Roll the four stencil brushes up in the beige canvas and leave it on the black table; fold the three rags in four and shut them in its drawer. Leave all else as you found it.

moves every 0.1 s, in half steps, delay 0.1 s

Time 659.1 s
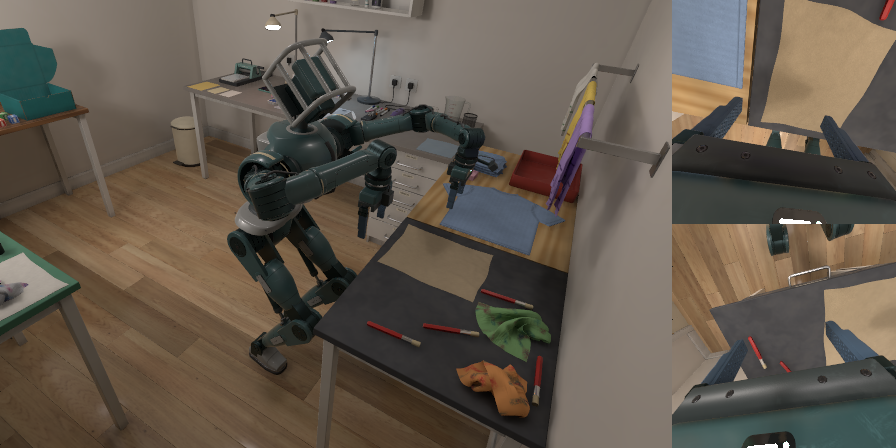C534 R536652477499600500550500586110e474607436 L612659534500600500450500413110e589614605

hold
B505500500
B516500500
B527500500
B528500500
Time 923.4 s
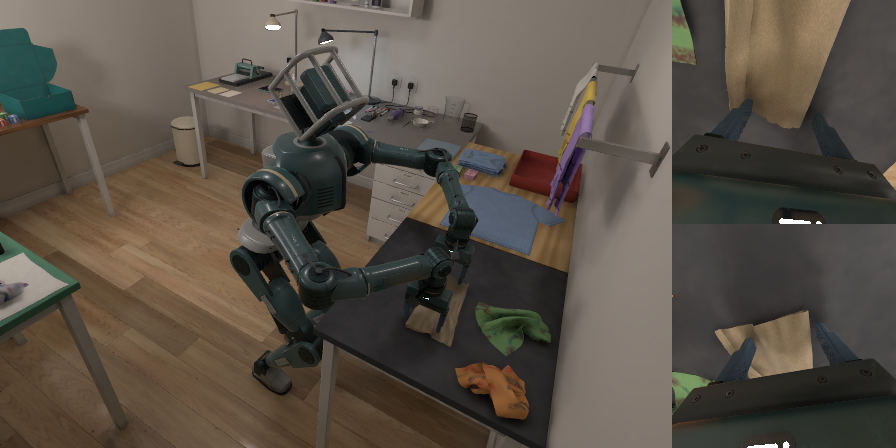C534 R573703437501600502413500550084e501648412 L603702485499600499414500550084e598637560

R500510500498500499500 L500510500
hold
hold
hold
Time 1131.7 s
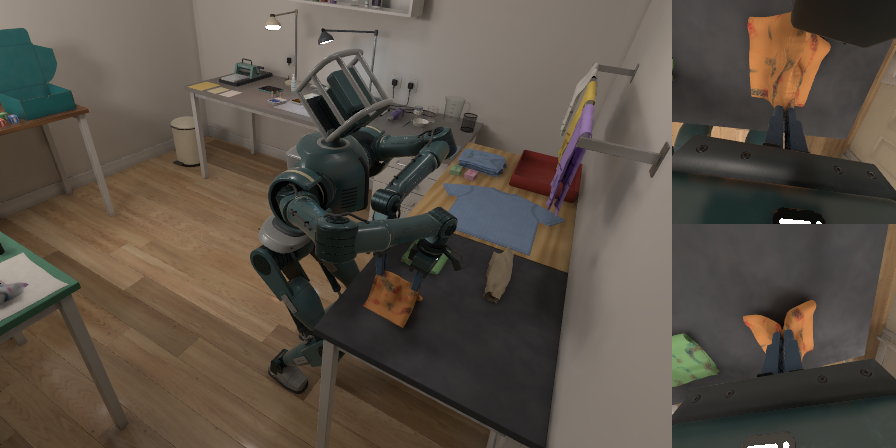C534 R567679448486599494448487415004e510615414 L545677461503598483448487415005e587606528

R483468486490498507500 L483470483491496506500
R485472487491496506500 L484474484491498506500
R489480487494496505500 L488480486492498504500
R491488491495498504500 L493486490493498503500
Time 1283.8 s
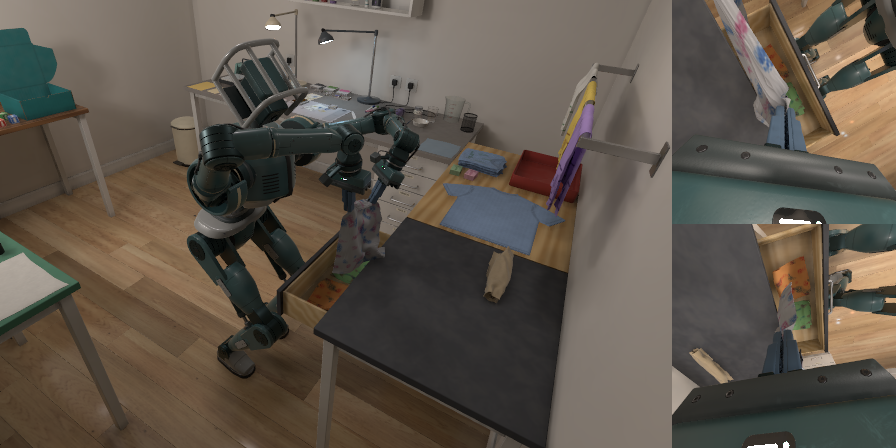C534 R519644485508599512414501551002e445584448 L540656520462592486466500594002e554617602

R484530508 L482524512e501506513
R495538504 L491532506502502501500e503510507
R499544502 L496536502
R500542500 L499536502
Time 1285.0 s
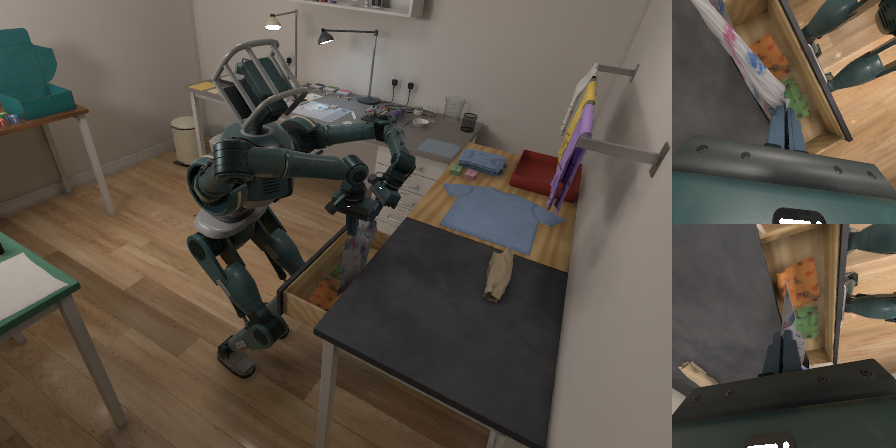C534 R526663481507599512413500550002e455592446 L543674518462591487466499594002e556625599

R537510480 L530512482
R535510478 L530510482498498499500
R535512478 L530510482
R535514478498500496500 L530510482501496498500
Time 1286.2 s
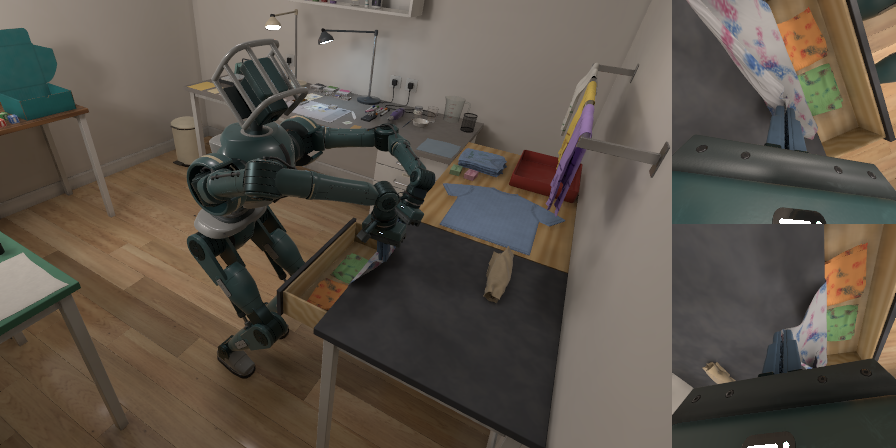C534 R548674467513599508414507550002e469604448 L562685507471594481457505590002e556629589

R534518477497500493500 L528518481499492492500
R534518477497500493500 L530516479496492492500
R535516478496500495500 L531514481496490492500
R535516478496500495500 L531512481497490490500
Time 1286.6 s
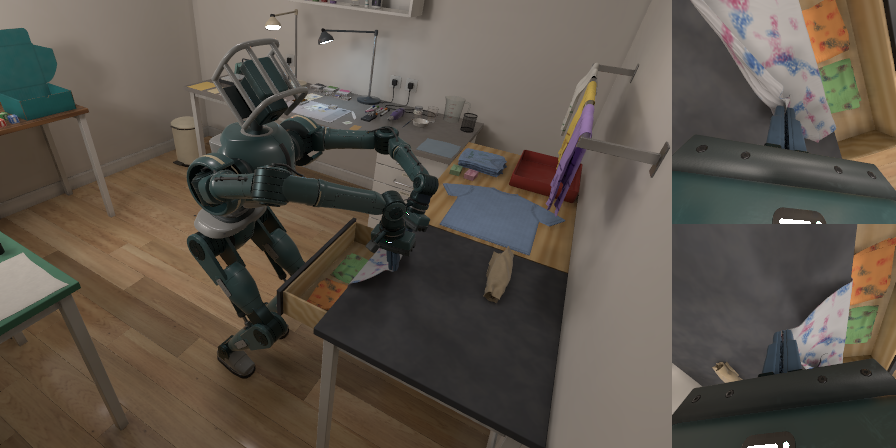C534 R557679462517598506414512550002e474609450 L569689502478595477451510586002e556631585

R531514481496500495500 L530510482497492490500
R527512483497500493500 L527508483497494493500
R522510486496500495500 L519506487498494496500
R515506489 L513504489498496496500
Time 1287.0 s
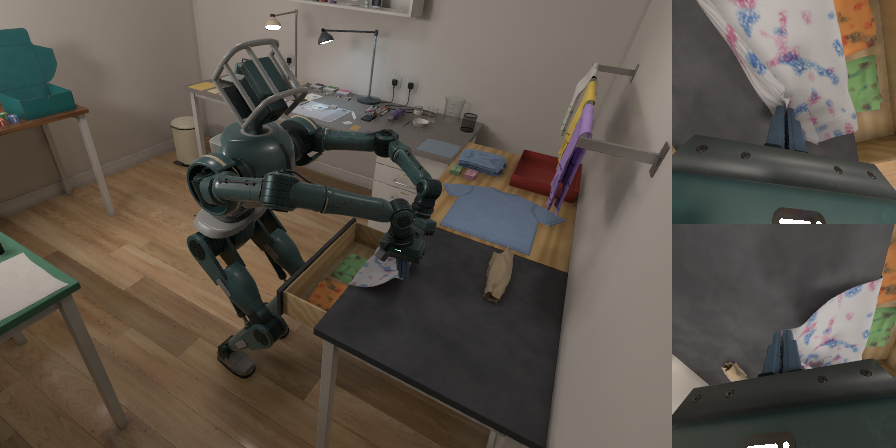C534 R562682459521598504415516549002e477613452 L575691499484595474447514584002e555632582

R506504495 L508502496
hold
hold
R501498498
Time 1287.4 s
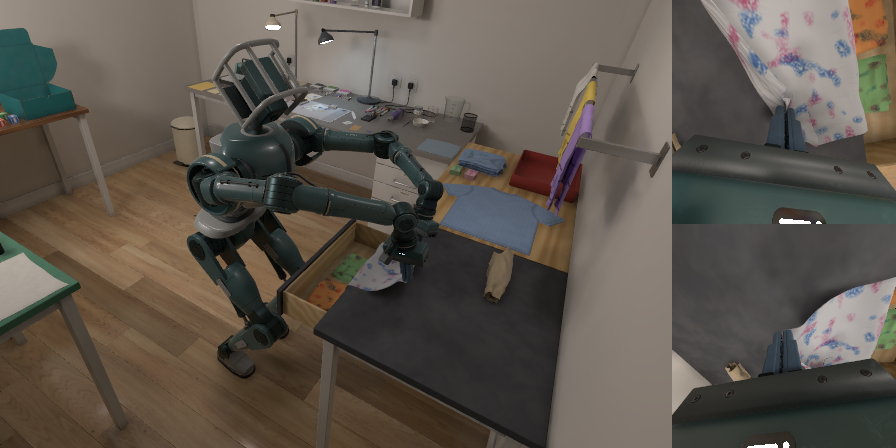C534 R564683458521598503415517549002e478613452 L576691498486595473446515583002e555632582

hold
hold
hold
hold
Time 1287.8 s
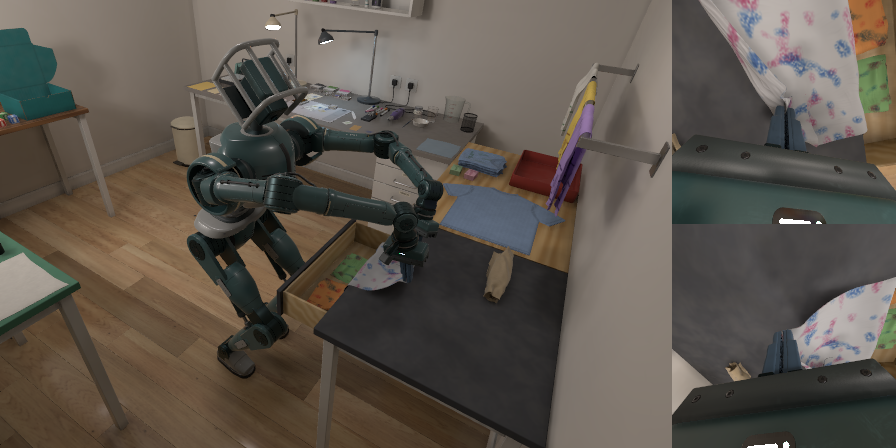C534 R564682458521598503415517549002e478613452 L576691498486595473446515583002e555632582

hold
hold
hold
hold
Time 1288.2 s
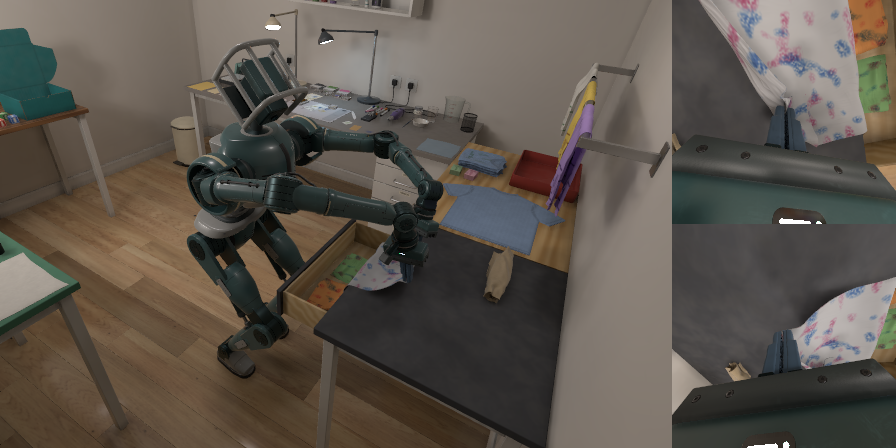C534 R564682458521598503415517549002e478613452 L576691498486595473446515583002e555632582

hold
hold
hold
hold
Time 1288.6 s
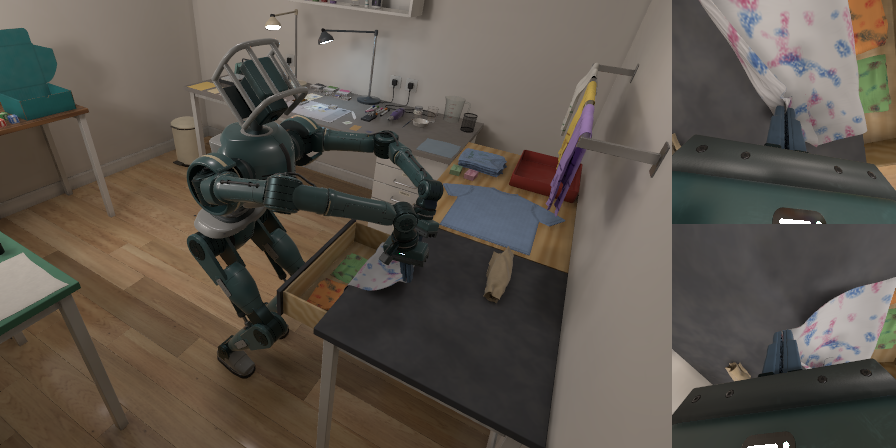C534 R564682458521598503415517549002e478613452 L576691498486595473446515583002e555632582

hold
R508500496500500497500 L508500496
R517500490 L517500490498500499500
R523502485498500496500 L523502485498498496500e496500478
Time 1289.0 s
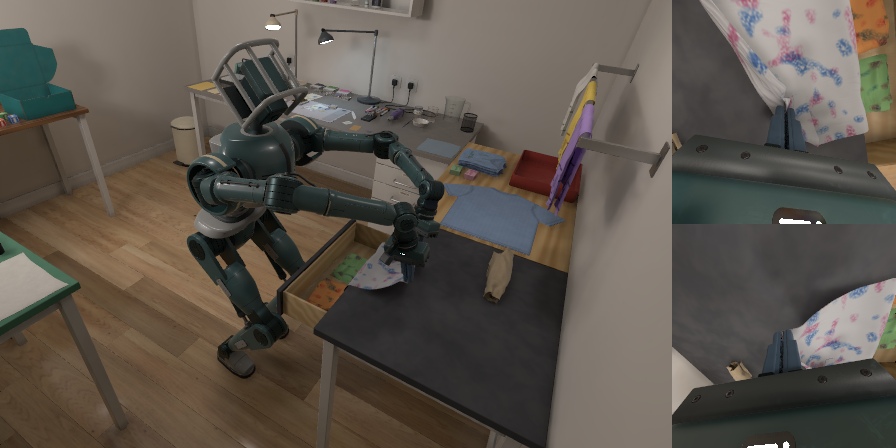C534 R565682457522597503415518549002e479615453 L578691497486595473446516583002e555633580

R529504484496500495500 L528502481e491498474
R530502482496500495500 L531498481498500496500
R531500481499500494500 L533500482498500496500
R533502482499500494500 L533502482498500496500
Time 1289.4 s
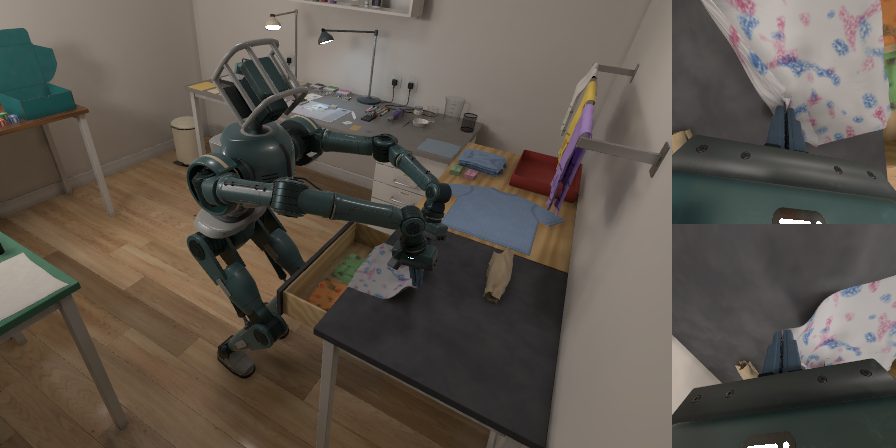C534 R573683452526597502416522549002e483619456 L585691493489595472446518582002e553633574

R532502483496500495500 L530502482497500498500
R529502484496502495500 L527502483497498498500
R526502484 L526500484498498496500
R519500487498500496500 L519500487498500496500
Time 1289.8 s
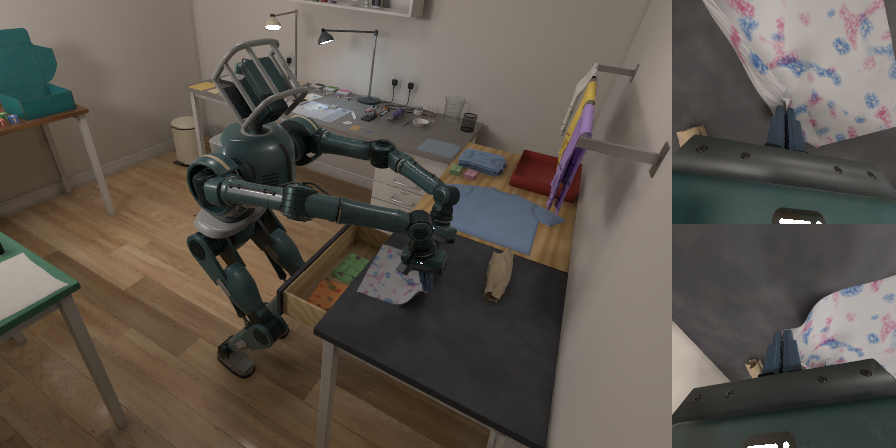C534 R578683449528596500417525549002e489625462 L590691490491595470446521582002e550636566

R513500492 L513500492
R508500496
L501500498
hold
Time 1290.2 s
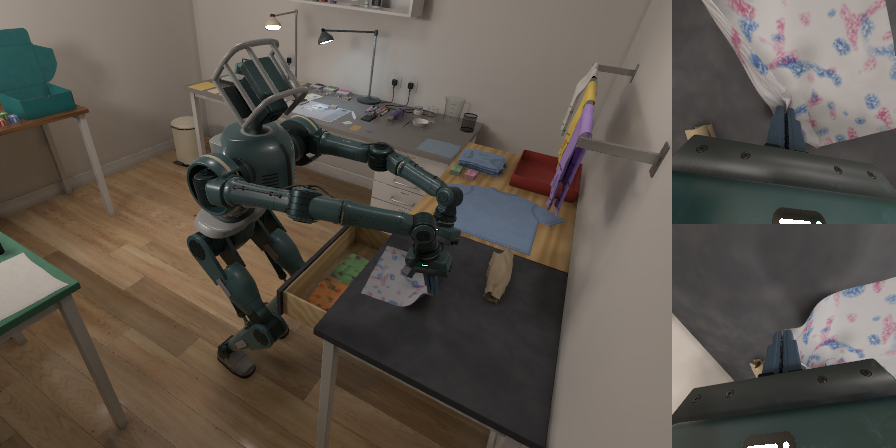C534 R580683448529596499417526549002e490628465 L592691489492595469447522582002e549636563

hold
hold
R493496503500498500500 L499498502505502504500
R483492507500498503500 L495494504508502506500
R479490509502498504500 L490494503510504507500
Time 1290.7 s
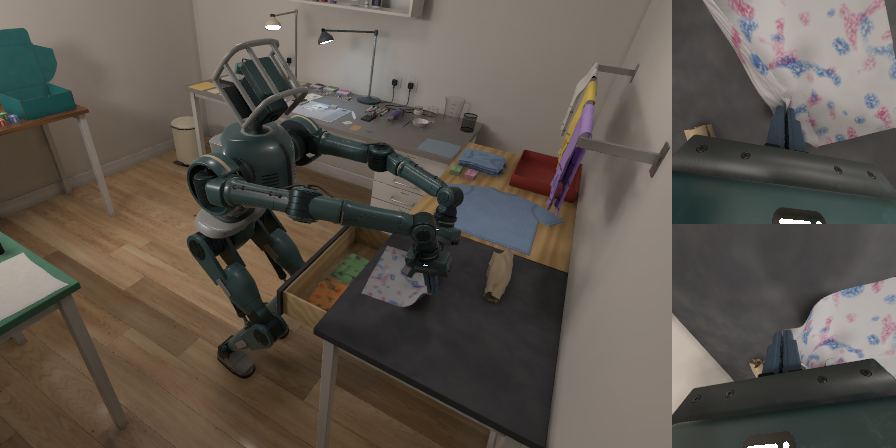C534 R579683449529596499416526548002e488625462 L592691489489595472447519583002e547636560

R480494510502496504500 L491494506510504507500
R479494509500496503500 L488496506511504508500e446508424
R475494511500496503500 L488496506508502506500e447510430
R468494514502496504500 L490496500e475504470
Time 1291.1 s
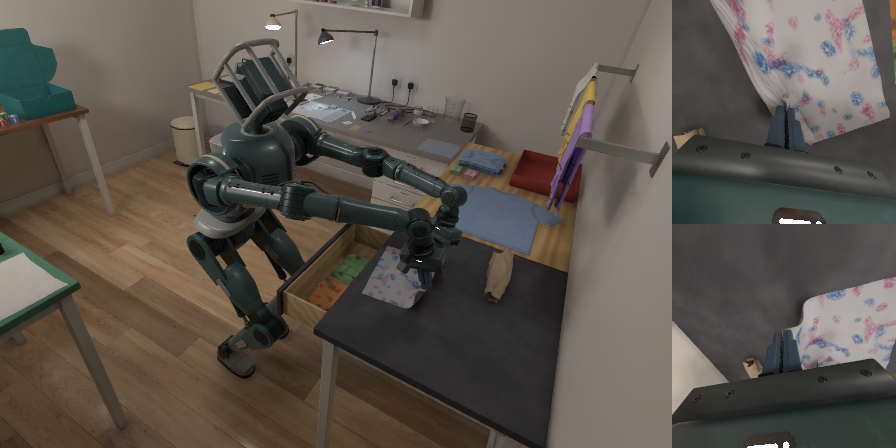C534 R573681451526596501414523546002e484620457 L589690490483596479448509585002e538638547

R476498512502496504500 Le496500495
hold
hold
R500500500
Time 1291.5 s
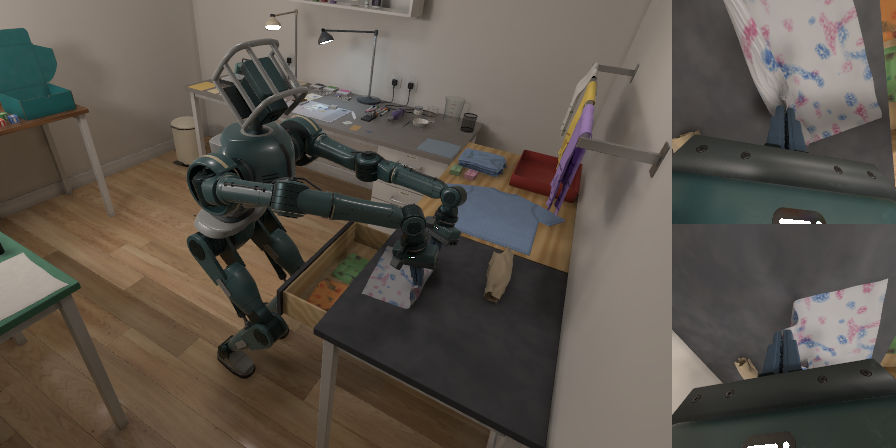C534 R570681453525597502413521545002e482618455 L589689490483596480448509585002e537638546

hold
hold
hold
R493500503 L500496500501502498500e529490535
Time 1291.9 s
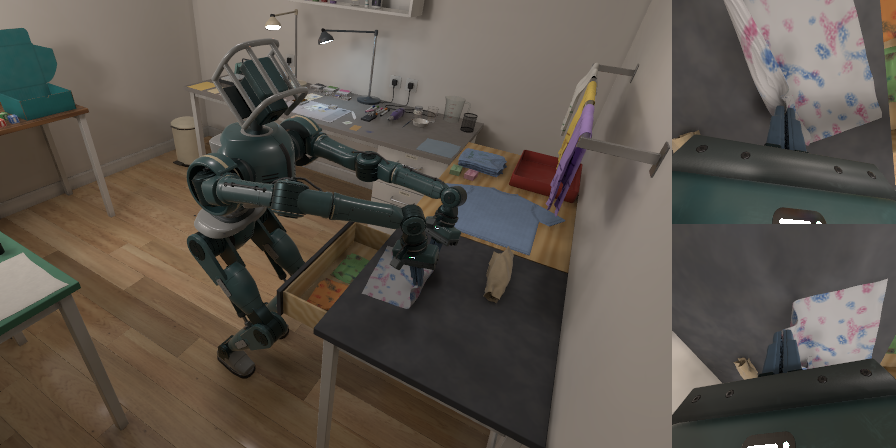C534 R570681453525597502413521545002e482618455 L589689490483596480448509585002e538638546

R488500506497498500500 L492494504502502497500
R481500509497496500500 L478494514504504495500
R475500511499494502500 L469494515504506495500
R472500512 L467492515505508494500
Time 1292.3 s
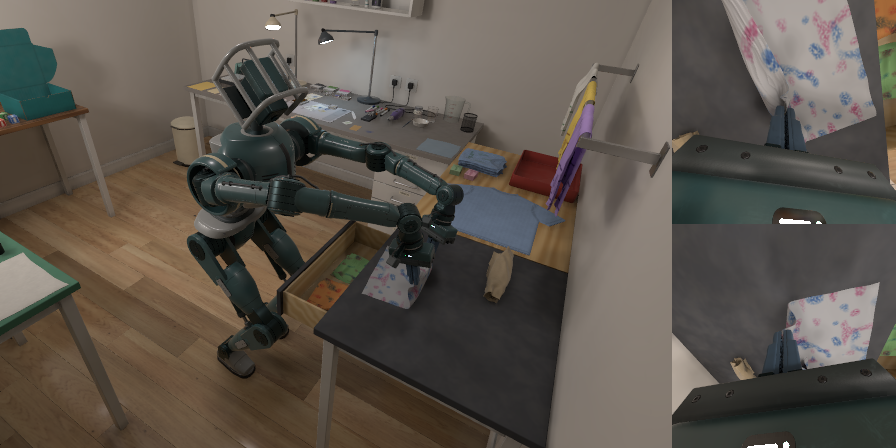C534 R566681454524597502412521542002e479615452 L585688492486597482451509587002e548633562

R469500515499496502500e477474488 L467494515509510491500
R468500514499496502500e477474488 L468496517513510492500
R469504512500496500500e478480486 L469498515517510497500
R472508512 L471500513520510500500
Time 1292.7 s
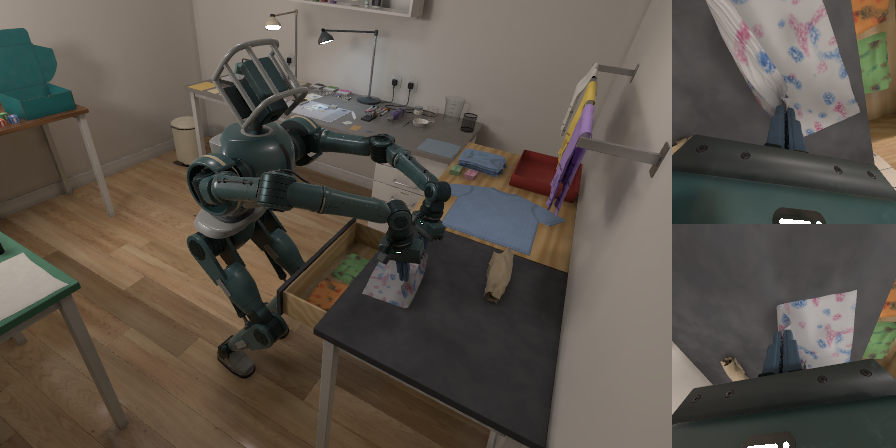C534 R559682458524597502411521540002e474610449 L578687496490599494458501591002e550629567

R471510513 L472502512520510500500
R472510512499498502500 L477502511520510500500
R475510511e485498487 L484502508518510498500
R480508508e484504484 L491502506516508499500
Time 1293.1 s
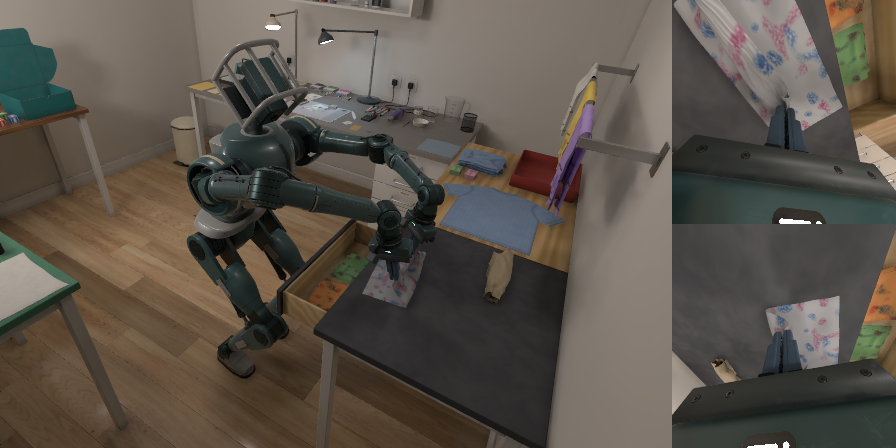C534 R553683460523597502410521539002e470608446 L573688498490599507464490593002e548628562

R485508507e488506486 L495500504511506498500
R492506504e493504493 L496500502507504500500
R496502502
hold
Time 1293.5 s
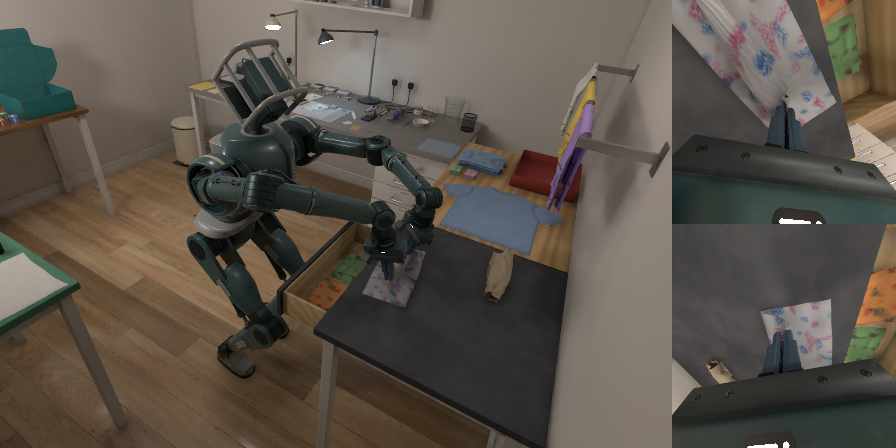C534 R551685461523597502410521539002e468608444 L573688498491599513467485593002e546629559

hold
hold
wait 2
R497502500501498498500 L499502502504506498500
R493504503504498498500 L496504502505512496500
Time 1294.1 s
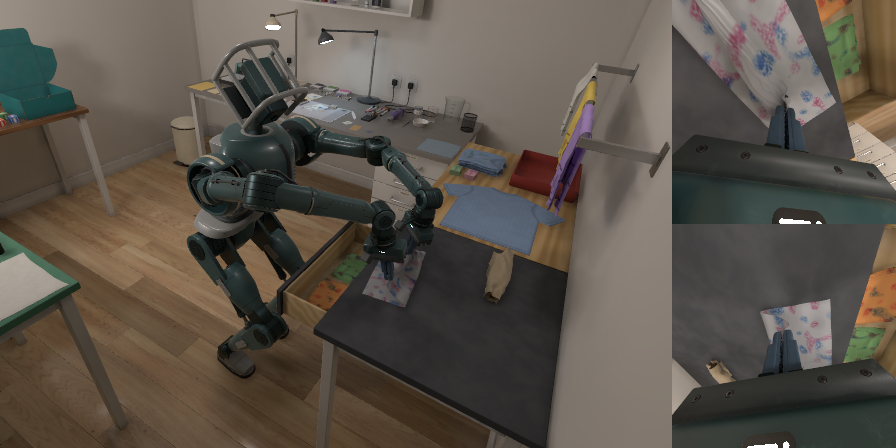C534 R551685461523597502410521538002e468608444 L572688498492599514469484594002e546629558

R489506505507498497500 L493504503507518497500
R488508506507498497500 L493502503510520497500
R488508506507498497500 L493504503511522495500
R488508506508498496500 L492504504511524495500
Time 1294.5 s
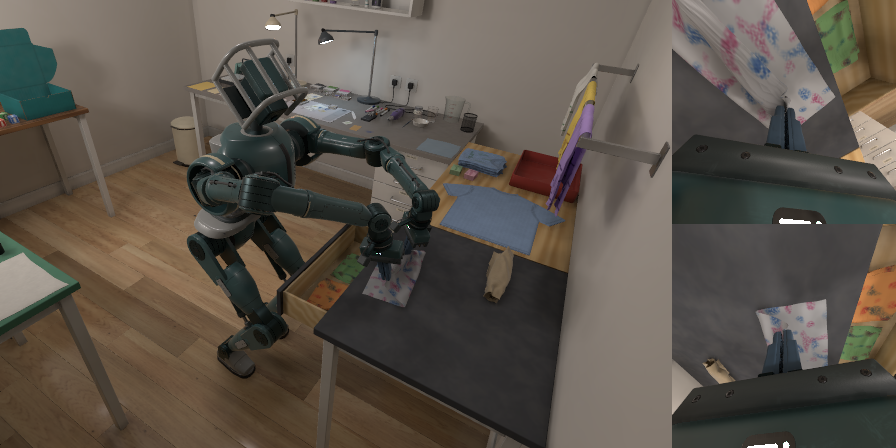C534 R549686462525597507410521538002e465609441 L571688499496598520480479596002e544629556

R487508508508498496500 L492504504508524496500
R486508505507498497500 L492504504508522496500
R486510505507498497500 L494504505510522497500
R488510506508498496500 L494502505510524497500
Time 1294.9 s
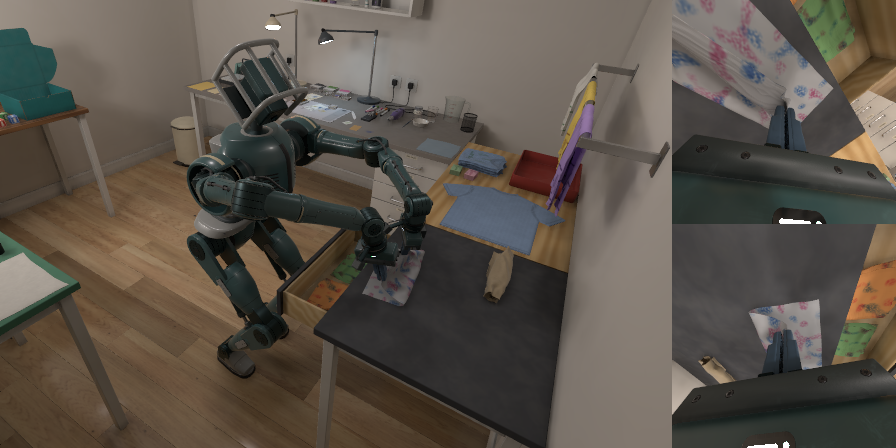C534 R546688464527595512410521538002e461611438 L569689499503596527496473596002e544628555

R488508506507498497500 L492502504510522497500
R489506505506500499500 L495504504508518496500
R493504503504500498500 L496504502507514497500
R494502501504498498500 L496502502504510498500
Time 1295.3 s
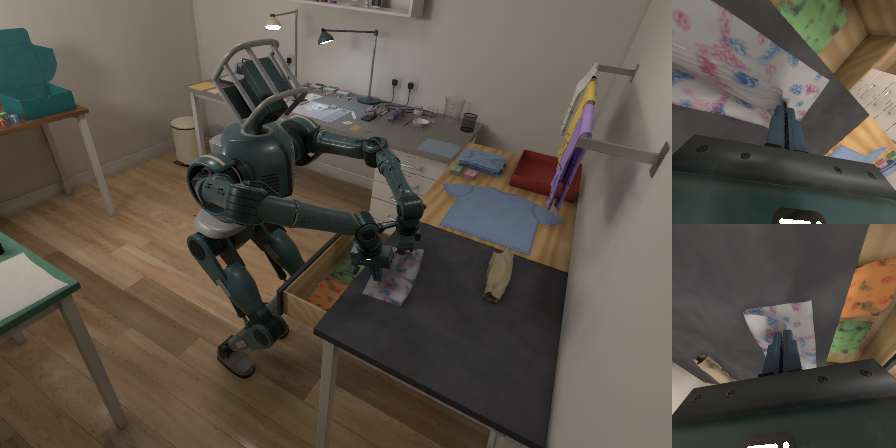C534 R544689465529594517410521539002e459612436 L568690500510594532510467594002e543628554

L499500502503506500500
R497500500500500500500
R500500500
L499502502
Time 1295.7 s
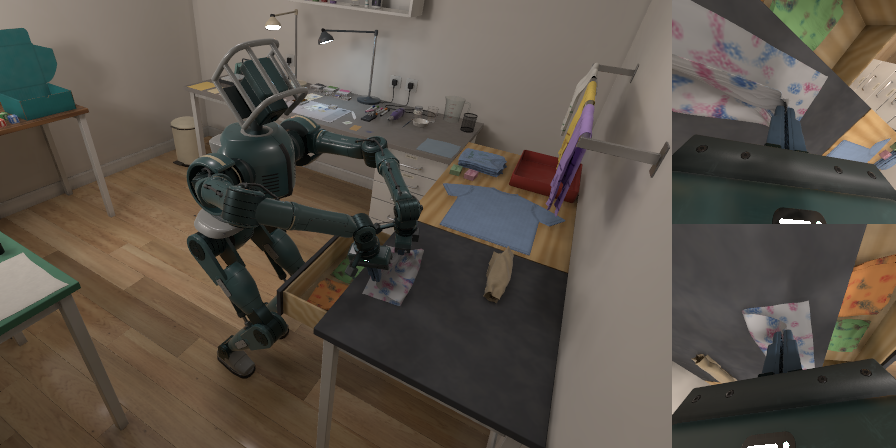C534 R543690465530594519410521539002e458613435 L568690500511594533514465593002e543628554

hold
hold
R496500502 L495500504500496500500
R492502504498500499500 L489500509502492501500
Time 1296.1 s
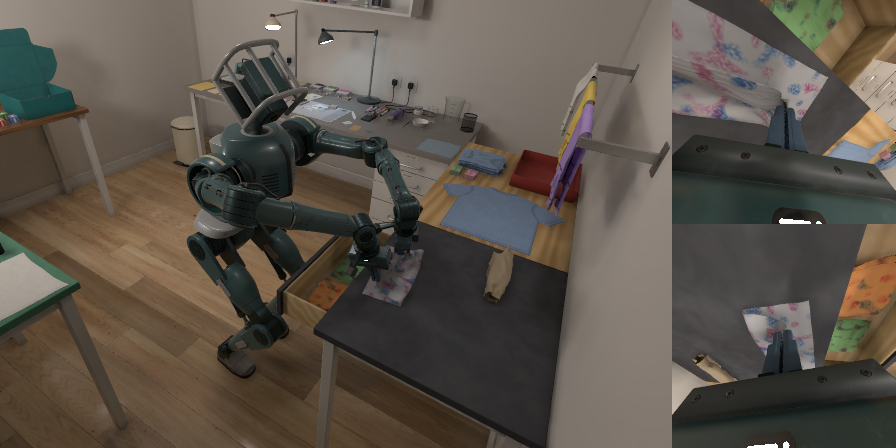C534 R543690465530594519410521538002e458613435 L567690501511594533512466593002e543628554

R489502505497500498500 L482500512503486502500e500492503
R488502506496500499500 L482500512504482505500
R487502508496500499500 L483500510504478505500
R487506508496500499500 L487502508504476505500
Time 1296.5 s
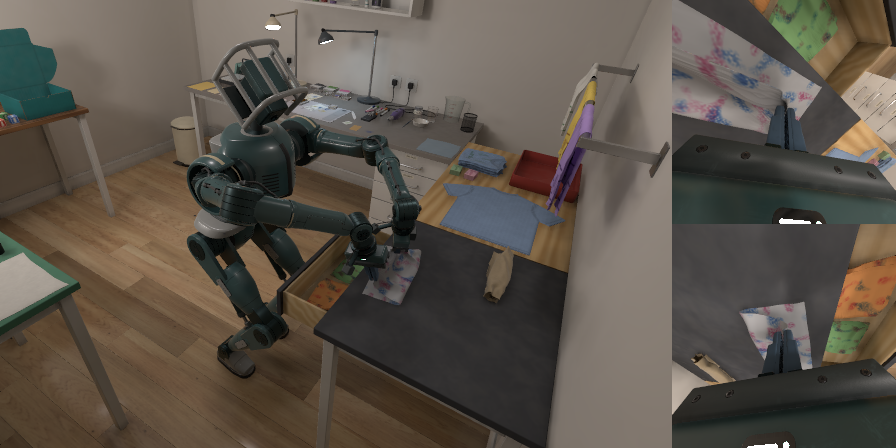C534 R541690467530594516410522538002e457611436 L564690503505593536503464593002e543627555

R493510503496502499500 L493502503504478505500
R497514500 L497502500504480505500
R500514500498500499500 L504508498502484501500
R503516500 L508516496500490497500
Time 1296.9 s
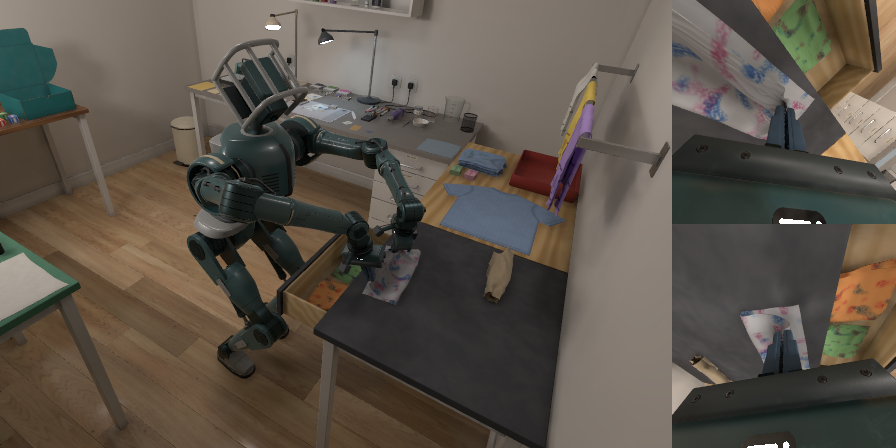C534 R539693467531594514411524538002e457610436 L563691503495592538488462592002e543630553

R504516498 L509520494498494496500
R502516497 L510522493498496496500
R504516495 L514520491495498496500
R505516496 L515520489491500496500
